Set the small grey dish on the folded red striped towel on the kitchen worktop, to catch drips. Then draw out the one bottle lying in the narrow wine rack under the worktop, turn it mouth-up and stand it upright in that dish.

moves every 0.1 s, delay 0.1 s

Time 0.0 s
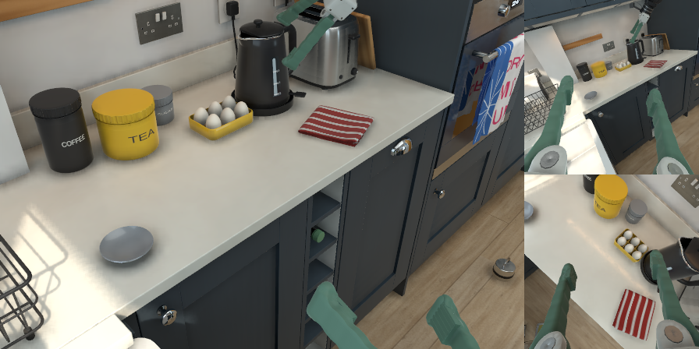C535 R507591504435573521494468594124e622528521 L522587330469507595587542526124e598610211

hold
R497503499
R493507497499499501500
R486513494498498502500
R479519491497497503500
R471526485496496503500
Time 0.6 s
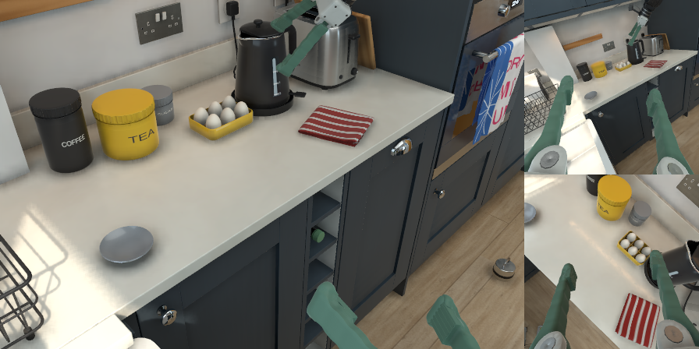C535 R501597501433572518493470595124e618531522 L522587330469507595587542526124e598610211

R464532479495495503500
R459535472495495502500
R457535468495495501500
R457534464495495500500
R458532460495495498500
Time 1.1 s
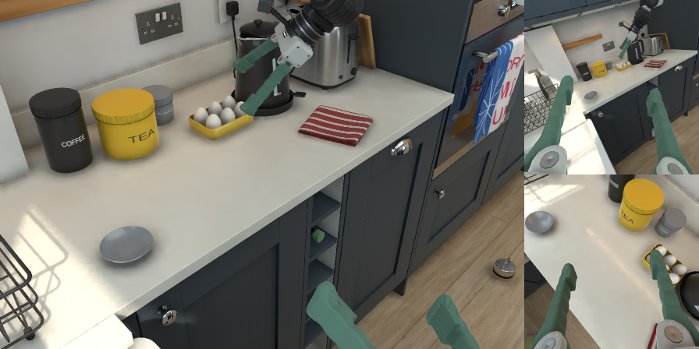C535 R479615487430572505484479596124e597551522 L522587330469507595587542526124e598610211

R460529457496495496500
R460526454496495494500e443537477
R462525452496496493500e441530471
R463523450497496492500
R466523449498496490500
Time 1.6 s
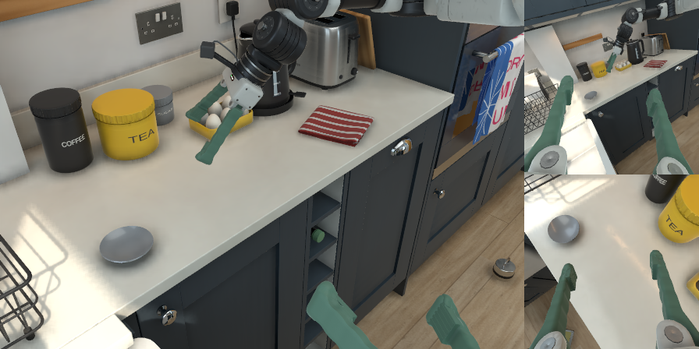C535 R458629462439579493474489596124e567570508 L522587330469507595587542526124e598610211

R467521448498496489500
R468520449498497489500
R471520451499497489500
R475519457500498490500
R480517466500498492500
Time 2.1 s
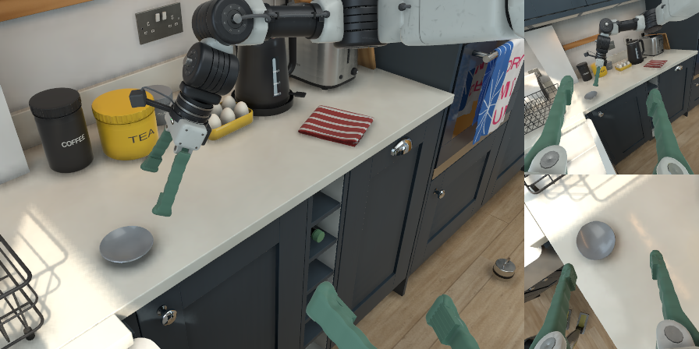C535 R440642434459590487466499594124e537574482 L522587330469507595587542526124e598610211

R486516478500499495500
R490513488500500497500
R495509495
hold
R500501501
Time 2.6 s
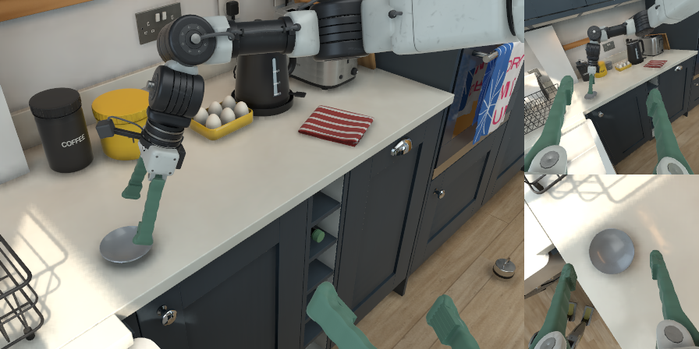C535 R437646429463592486465500594124e530574471 L522587330469507595587542526124e598610211

hold
hold
hold
R498504499
R495509498
R491516496
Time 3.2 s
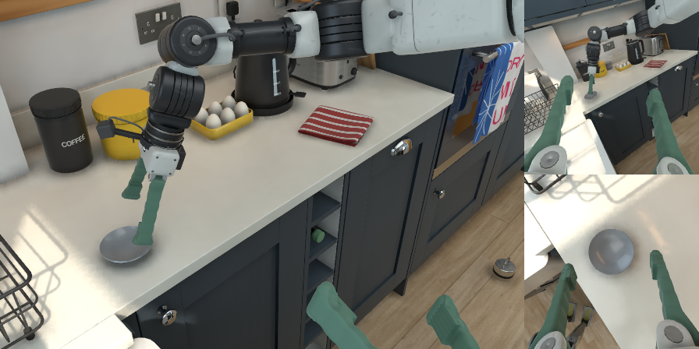C535 R436648429463592486465500594124e530574470 L522587330469507595587542526124e598610211

R488521495
R488524494
R489523495
R492518497
R495512499
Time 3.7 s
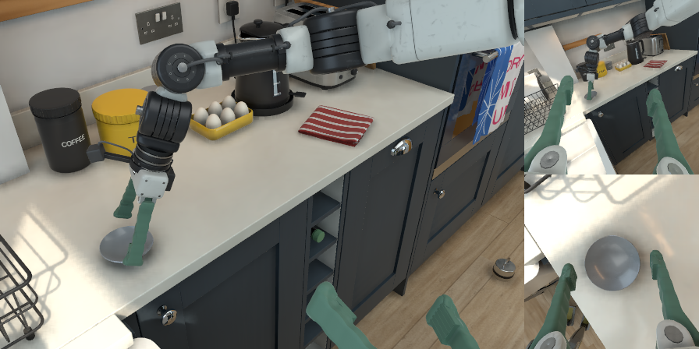C535 R430659426463592486465500594124e527577462 L522587330469507595587542526124e598610211

R498505500
hold
R500500500
hold
R499500500500500500463
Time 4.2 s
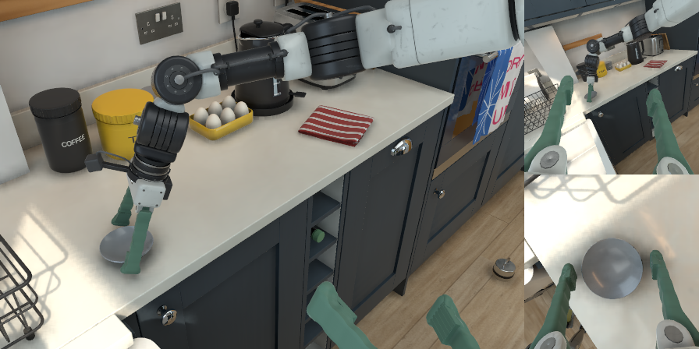C535 R430661426463592486465500594124e526577461 L522587330469507595587542526124e598610211

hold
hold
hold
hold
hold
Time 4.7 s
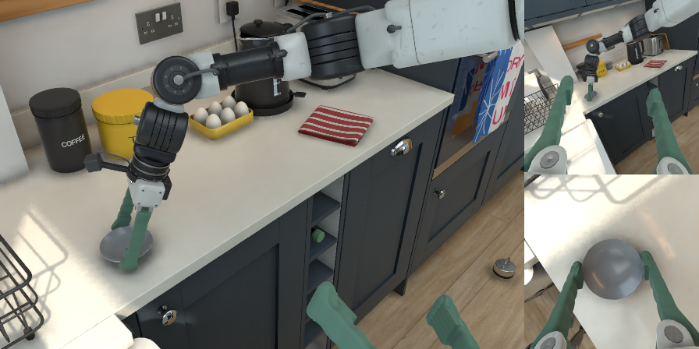C535 R429661426463592486465500594095e526577461 L522587330469507595587542526124e598610211

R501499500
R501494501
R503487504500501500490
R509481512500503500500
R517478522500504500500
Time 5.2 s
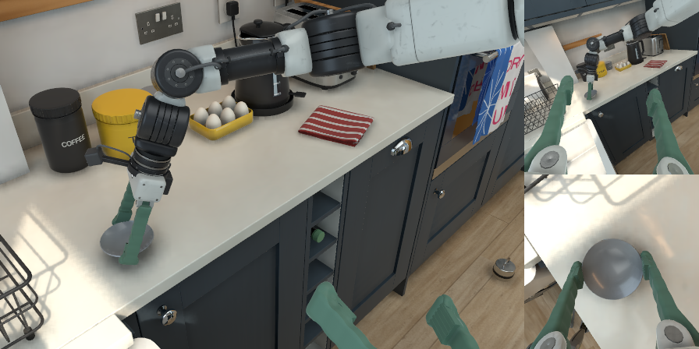C535 R431656428462592487468500595096e528576465 L522587330469507595587542526124e598610211

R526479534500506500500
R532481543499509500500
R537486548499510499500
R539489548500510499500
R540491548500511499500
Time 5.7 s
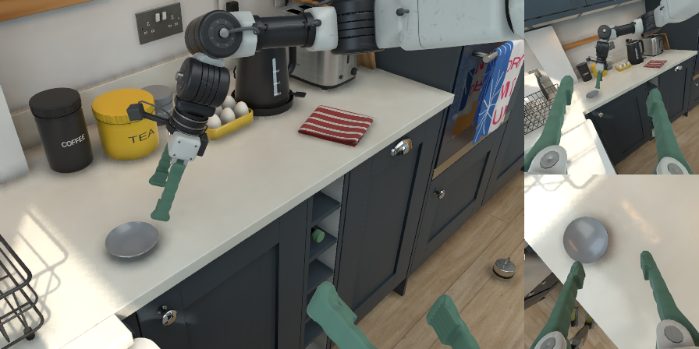C535 R448647450460591493483500599094e544576489 L522587330469507595587542526124e599610211

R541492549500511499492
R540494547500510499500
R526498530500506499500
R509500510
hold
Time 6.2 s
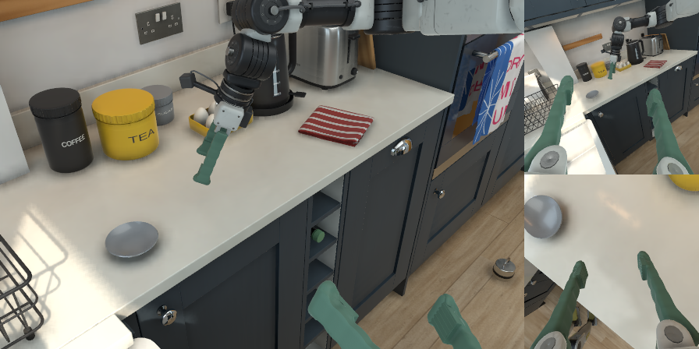C535 R464644469460592499497500600086e559573503 L522587331469507595587542526124e599610211

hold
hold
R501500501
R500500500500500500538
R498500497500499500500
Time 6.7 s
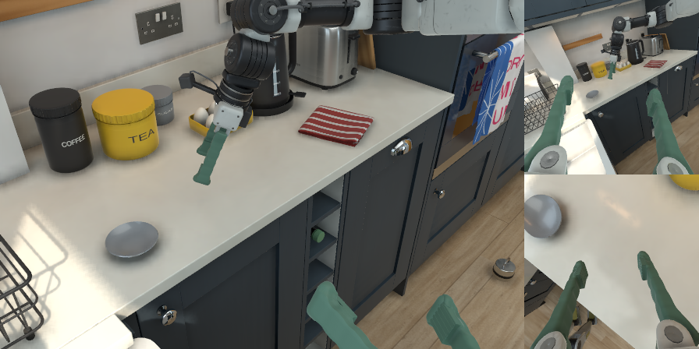C535 R464644468460592499497500600087e558573502 L522587330469507595587542526124e598610211

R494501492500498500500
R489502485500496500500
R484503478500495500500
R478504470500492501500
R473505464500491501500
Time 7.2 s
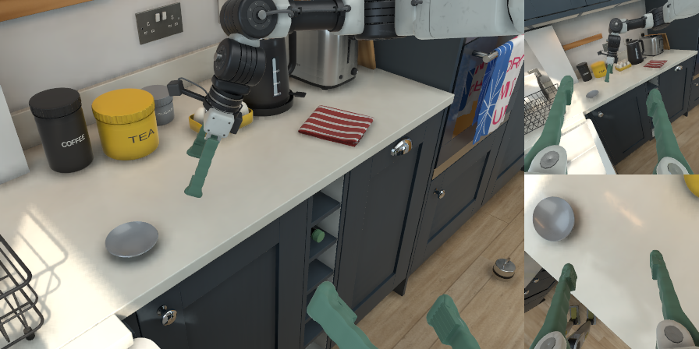C535 R457646459460592495488500599124e551575496 L522587330469507595587542526124e598610211

R470505460500490501500
R469505458500489501500
R470506459500489501500
R472506461500490501500
R475509468500492501500
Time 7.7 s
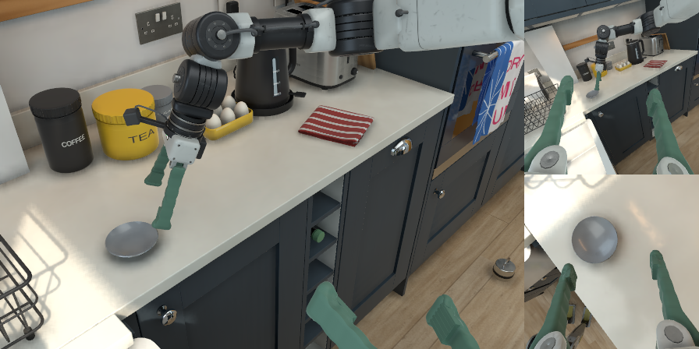C535 R441649437461591487469500595124e536576479 L522587330469507595587542526124e598610211

R479514476500494501500
R484520486
R488524493
R491522496500500500500
R494516497
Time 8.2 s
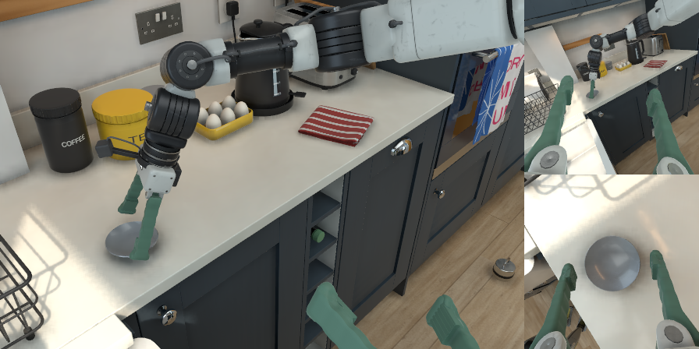C535 R432660429462591485463500593124e529578467 L522587330469507595587542526124e598610211

R496508499
hold
hold
R500500500500500500463
R500500500
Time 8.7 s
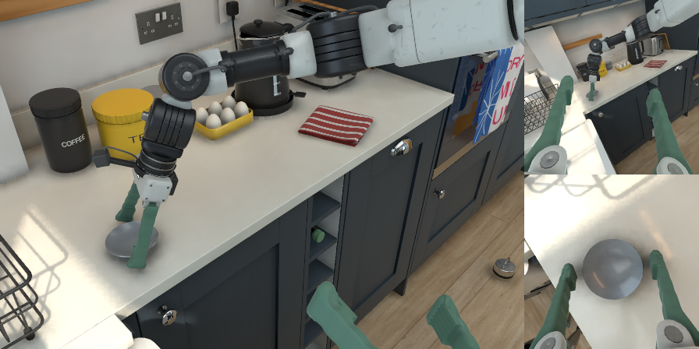C535 R431661429462591485463500593124e529579465 L522587330469507595587542526124e598610211

hold
hold
hold
hold
hold
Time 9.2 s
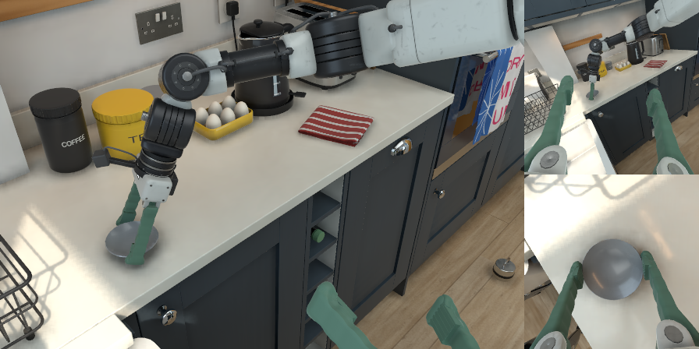C535 R431661429462591485463500593095e529578465 L522587330469507595587542526124e598610211

R501496501
R502490503
R506483510500502501500
R513478518499505500500
R522478529499507500500
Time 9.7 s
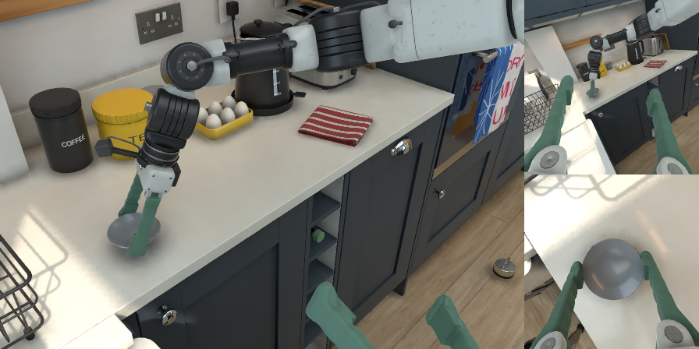C535 R434655433461591486467500594095e532577472 L522587330469507595587542526124e598610211

R529480539500509499500
R535484545500511499500
R538486547500512499500
R539489548499512499500
R540491548499512499500
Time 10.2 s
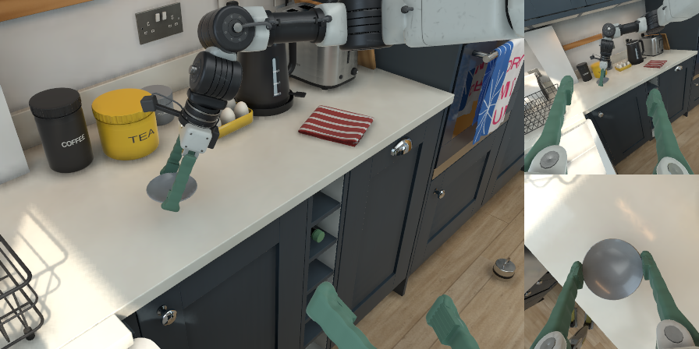C535 R453646456459591494486500599095e549576494 L522587330469507595587542526124e598610211

R541494548500512500500
R541495547500512500500
R541496546500512499500
R542496546500512499500
R543497546500512499500
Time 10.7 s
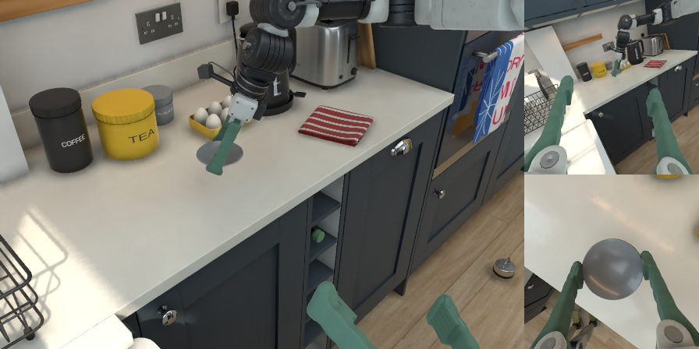C535 R475643482459591504509500600095e572570511 L522587330469507595587542526124e598610211

R543498545500512500500
R543499545500512500500
R544499544500512500500
R545500544499513499500
R545502544500513499500
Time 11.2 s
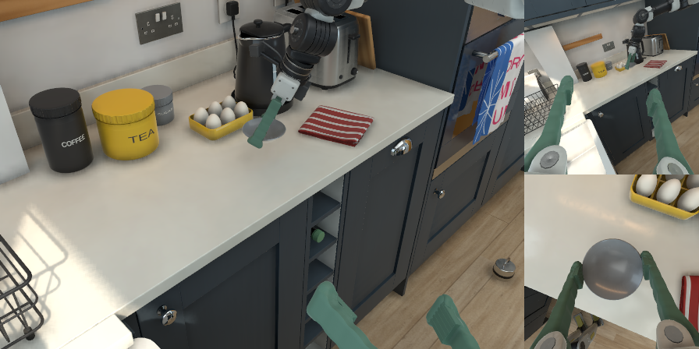C535 R499643506461591513532500595095e596554521 L522587330469507595587542526124e598610211

R545503543500512500500
R546504542500512500500
R546506542500512500500
R546508541500512500500
R545511539500511500500e522472496
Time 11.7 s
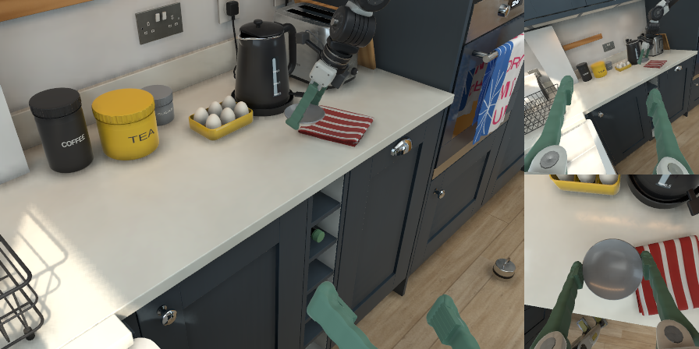C535 R524646528465591522553500585095e613533522 L522587330469507595587542526124e598610211

R543514535500510500500e517482497
R535517528500509500500e510489498
R526518522501507500500
R517521511500504499500
R507514506
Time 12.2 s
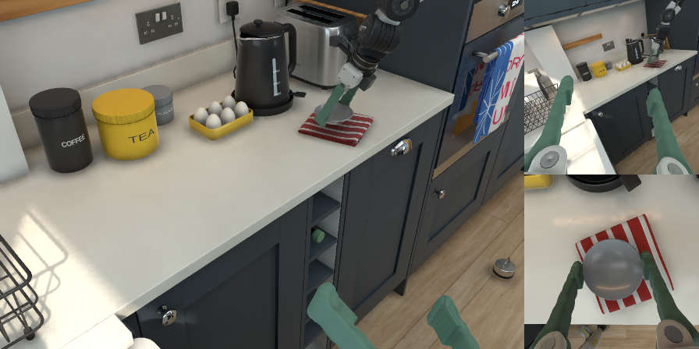C535 R541655542468591526564500577095e617528521 L522587330469507595587542526124e599610211

R503510502
hold
hold
hold
R500501499500500500529
hold
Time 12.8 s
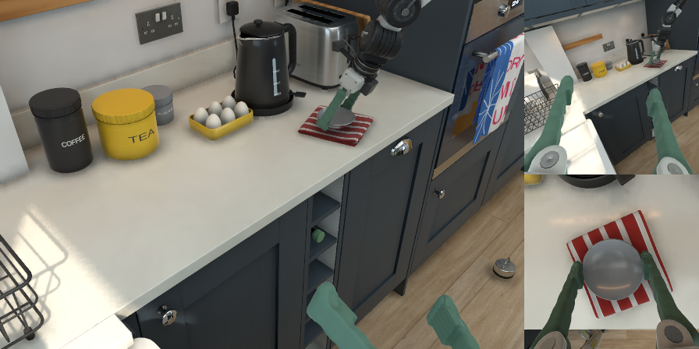C535 R542657542468591526564501576095e617529521 L522587330469507595587542526124e599610211

hold
hold
hold
hold
hold
